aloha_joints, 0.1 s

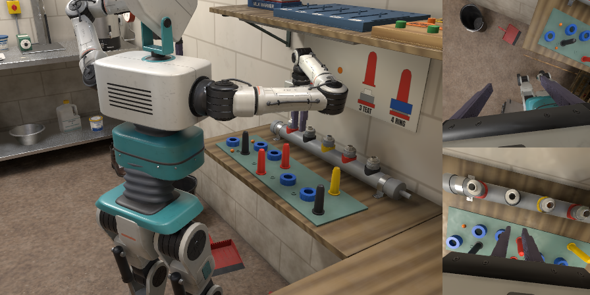R joints 86 52 -77 95 88 -100 66, 489 -293 138, 1 -1 -100, -40 -92 0, 30. L joints 145 47 -109 115 -48 97 -116, 328 196 324, 0 0 -100, 0 -100 0, 128. Torso joints 391. Base. Camera -879 -827 718, 76 49 -42, 54 -84 -1
[2.526, 0.826, -1.895, 2.006, -0.838, 1.688, -2.023, 1.00, 1.501, 0.914, -1.344, 1.658, 1.531, -1.744, 1.146, 0.23, 0.391, 0.000, 0.000, 0.000]

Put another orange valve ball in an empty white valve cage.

[2.529, 0.825, -1.892, 2.001, -0.835, 1.692, -2.025, 1.00, 1.507, 0.848, -1.342, 1.751, 1.558, -1.752, 1.323, 0.23, 0.389, 0.000, 0.000, 0.000]
